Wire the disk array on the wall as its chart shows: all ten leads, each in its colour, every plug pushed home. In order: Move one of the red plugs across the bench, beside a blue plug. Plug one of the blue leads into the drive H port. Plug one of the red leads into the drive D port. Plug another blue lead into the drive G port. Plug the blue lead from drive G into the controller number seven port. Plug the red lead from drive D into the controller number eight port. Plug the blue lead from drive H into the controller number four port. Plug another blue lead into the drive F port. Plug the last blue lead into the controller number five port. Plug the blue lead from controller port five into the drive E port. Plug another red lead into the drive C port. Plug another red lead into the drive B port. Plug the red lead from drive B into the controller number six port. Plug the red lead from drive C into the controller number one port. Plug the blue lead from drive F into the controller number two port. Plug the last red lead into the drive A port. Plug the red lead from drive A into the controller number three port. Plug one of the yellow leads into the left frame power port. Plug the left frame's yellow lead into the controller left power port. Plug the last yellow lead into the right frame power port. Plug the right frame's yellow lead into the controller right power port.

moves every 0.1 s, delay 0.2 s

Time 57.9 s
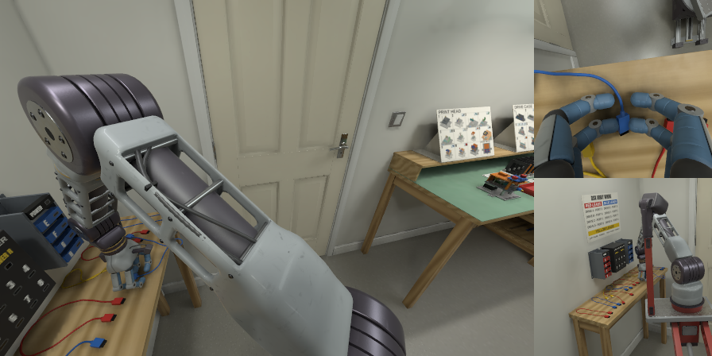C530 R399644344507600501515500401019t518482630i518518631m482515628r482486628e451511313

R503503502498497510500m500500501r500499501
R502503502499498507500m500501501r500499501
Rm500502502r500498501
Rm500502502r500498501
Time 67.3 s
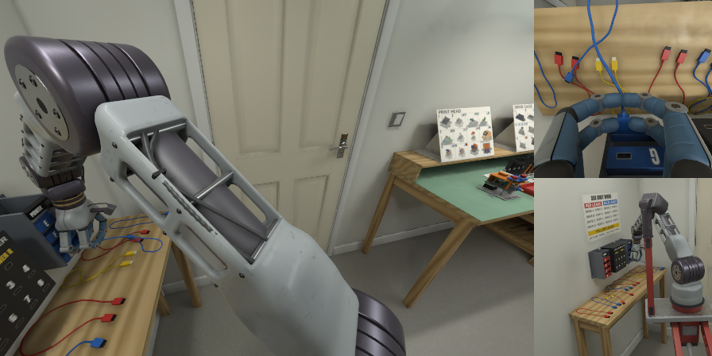C530 R374609348490599499524501403000t519491629i518506629m482514631r482486630e455505310

Rt500494501i500509501m500504500r500495501
Rt500499500i500502500m500501500r500498500
Ri500499500r500501500
Rr500501500
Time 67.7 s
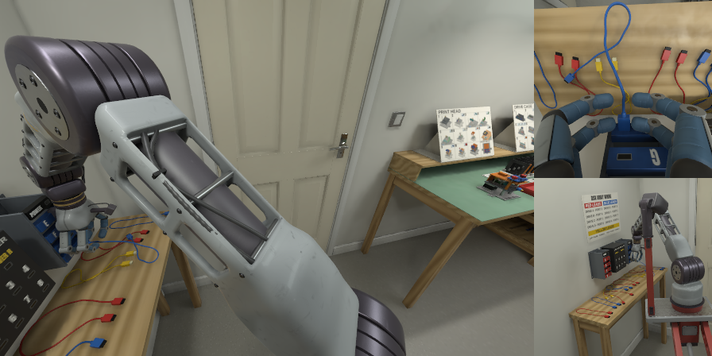C530 R374609348490599499523501403022t518481631i518519630m482519631r482481631e455505310

R499498499
R500496499
R501493500
R503491501
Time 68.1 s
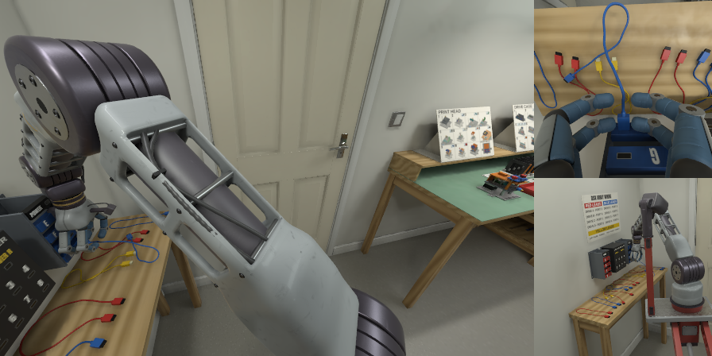C530 R374609348490599499523501403020t519482631i518518630m482518631r482482631e456504310

R504489501
R505491501
R504493501
hold
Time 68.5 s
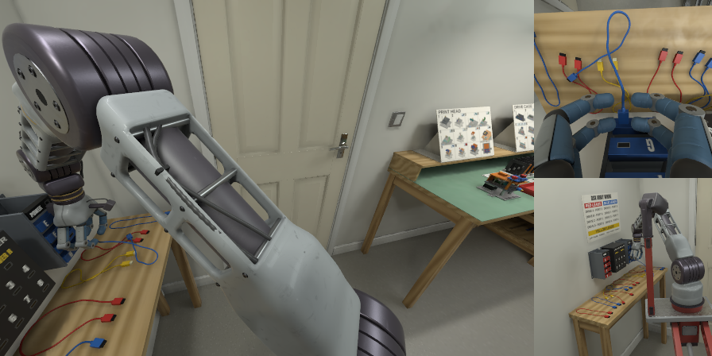C530 R375605348490599499523501403020t519482631i518518630m482518631r482482631e458502309

R501498500
hold
hold
hold
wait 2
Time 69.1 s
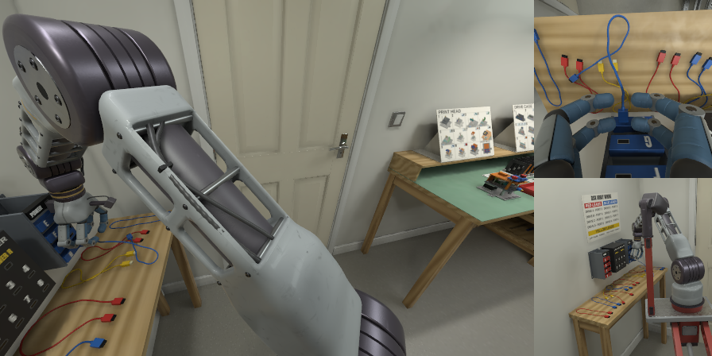C530 R376604349490599499523501403020t519482631i518518630m482518631r482482631e458502309

R499500500
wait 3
R505500501
R512499503
R524496506
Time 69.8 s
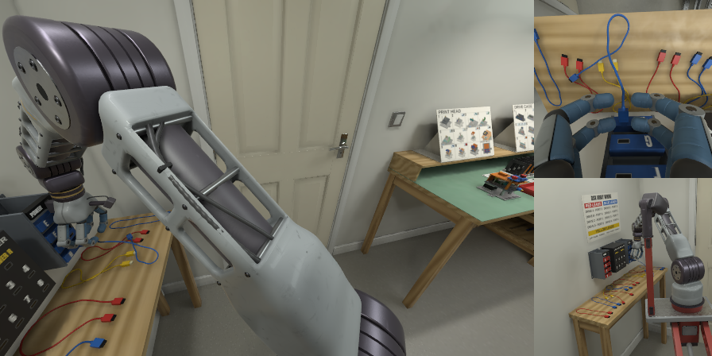C530 R376604349490599499523501403020t519482631i518518630m482518631r482482631e459501309

R534495508
R544493511
R549493513
R552492513
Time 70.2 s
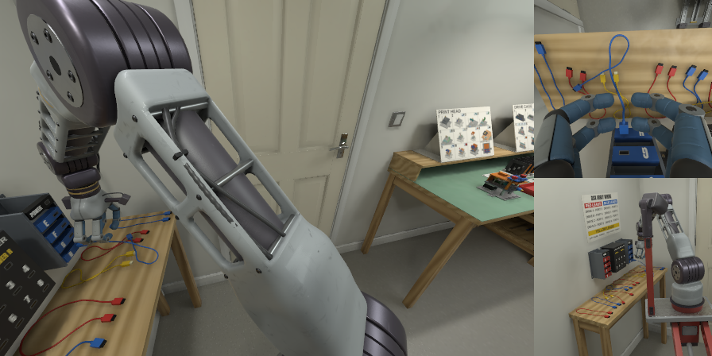C530 R389602352489599499523501403020t519482631i518518630m482518631r482482631e467495309

R551493512
R547493512
R540494510
R528496507
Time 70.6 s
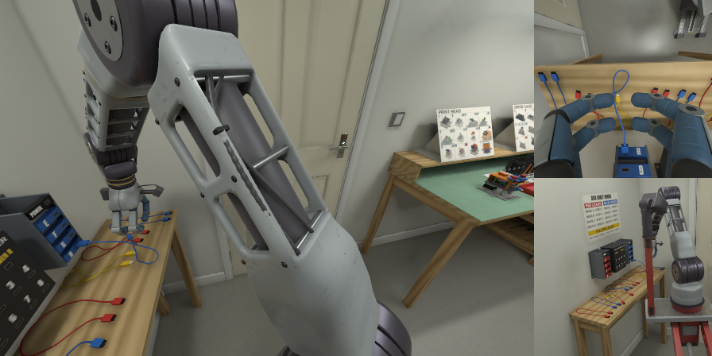C530 R412598357489599499523501403020t519482631i518518630m482518631r482482631e480486309

R518498505
R508499502
R503499501
hold
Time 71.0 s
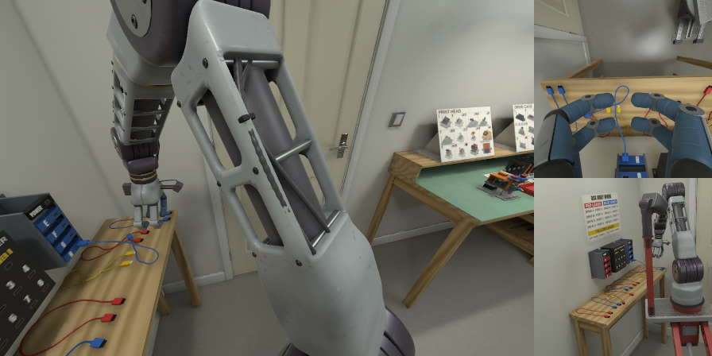C530 R419598359489599499523501403020t519482631i518518630m482518631r482482631e485483308

hold
B499499504
B497495516
B494488532
B491482548
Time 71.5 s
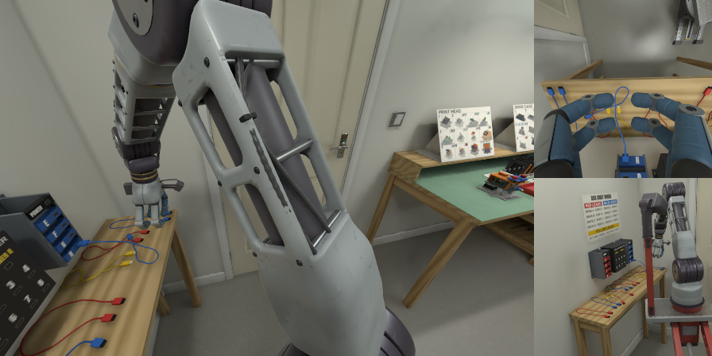C530 R419598359490599499523501403020t519482631i518518630m482518631r482482631e485483307

B488478561
B485475569
B483475573
B482476571
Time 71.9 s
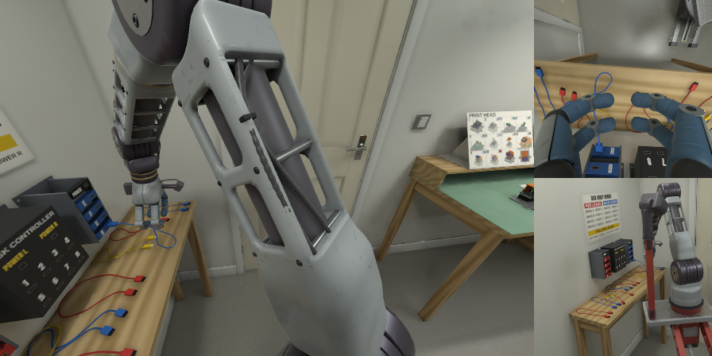C530 R419598359490599499523501403020t519482631i518518630m482518631r482482631e485483306

B483479566
B485483555
B488488542
B493494525
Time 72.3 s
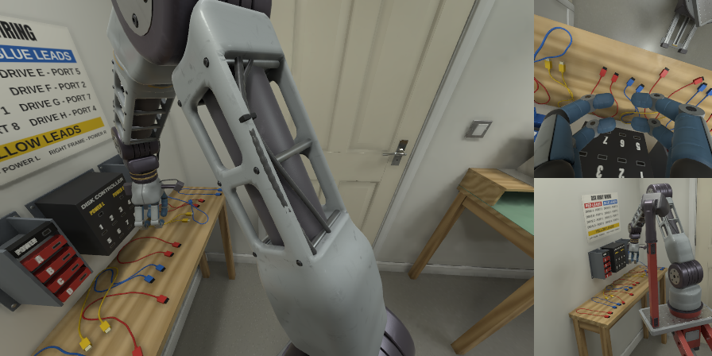C530 R419598359490599499523501403020t519482631i518518630m482518631r482482631e485483307

hold
hold
hold
hold
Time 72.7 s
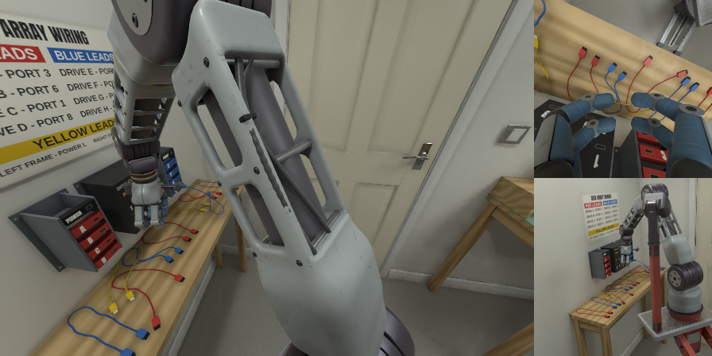C530 R419598359490599499523501403020t519482631i518518630m482518631r482482631e485483308

hold
R506499499
R513498498500502500500
R522497496500508500500
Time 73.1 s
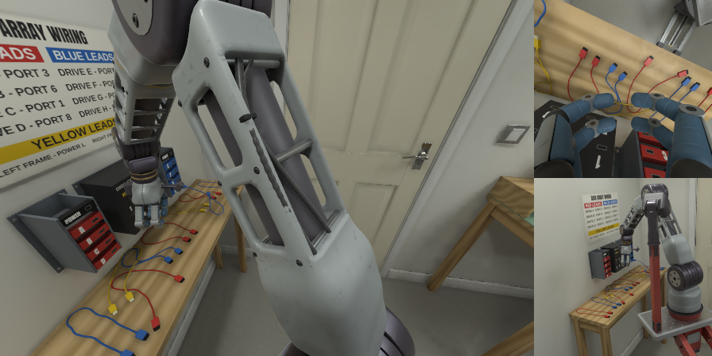C530 R419597359490599499523501403020t519482631i518518630m482518631r482482631e486483308

R527496495500516500500
R530496494500527499500
R530498495500537498500
R526500496499543498500
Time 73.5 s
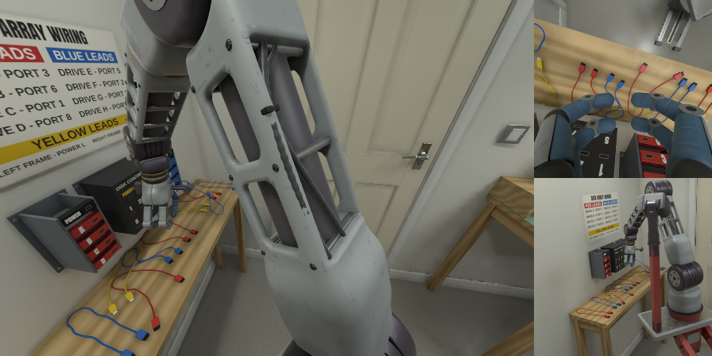C530 R430596357490599501501501400020t519482631i518518630m482518631r482482631e493479304

R523501497499546498500
R520502498498547497500
R518504500498547497500
R514507502497547497500
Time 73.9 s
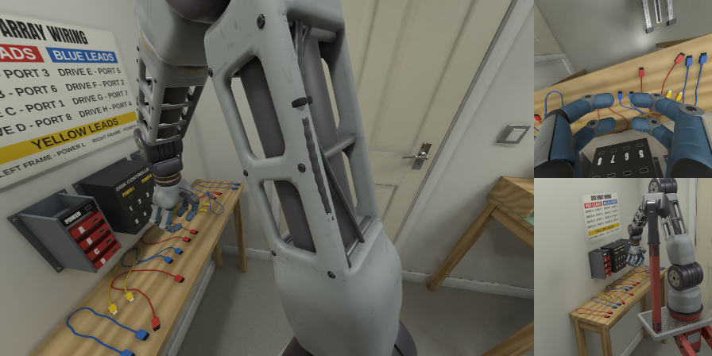C530 R440596356495600505441501419020t519482631i518518630m482518631r482482631e498477301

R510511503495547497500
R503515506494547498500
R499519507494547498500
R496521509493547500500
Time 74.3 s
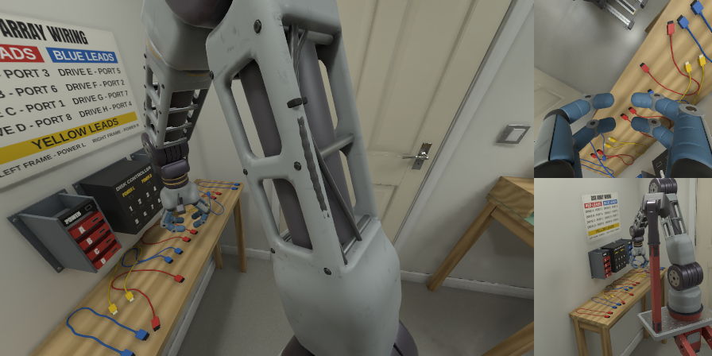C530 R444601357500600500404500473020t519482631i518518630m482518631r482482631e496478304

R495522511493546501500
R494522512493546502500
R494522512493546503500
R495522513493546505500
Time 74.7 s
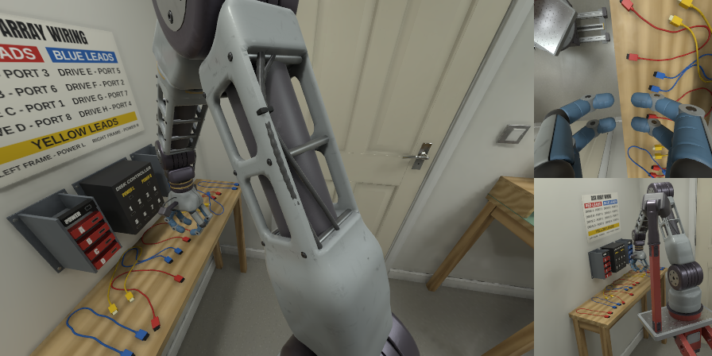C530 R442611361495599489411501546020t519482631i518518630m482518631r482482631e491484314

R494521514494546507500
R494521514494546509500
R494521513495546511500
R495521513497545511500
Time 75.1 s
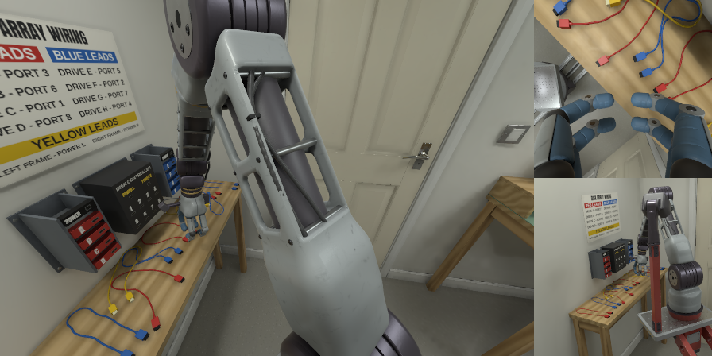C530 R439618366480597488451500587020t519482631i518518630m482518631r482482631e490488322

R496520512499543511500
R497519512500536510500
R497516511501529508500
R495517510502523506500
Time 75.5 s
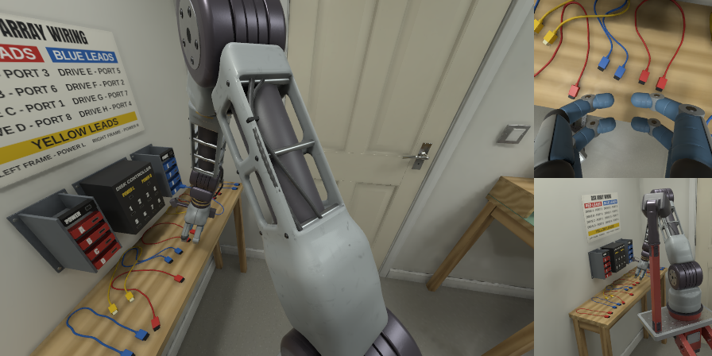C530 R437627372462593503509501600020t519482631i518518630m482518631r482482631e490490326

R493518510502517504500
R493518510501511502500
R493515509
R494509506501502501500
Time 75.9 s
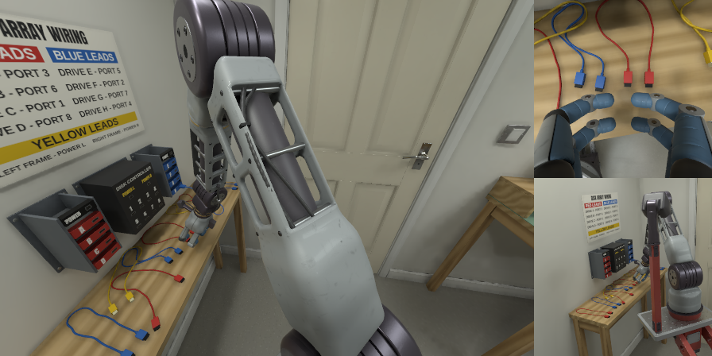C530 R434634376459590515534500594020t519482631i518518630m482518631r482482631e486495330

R497504503
R499500500500500500500
R500500500
hold
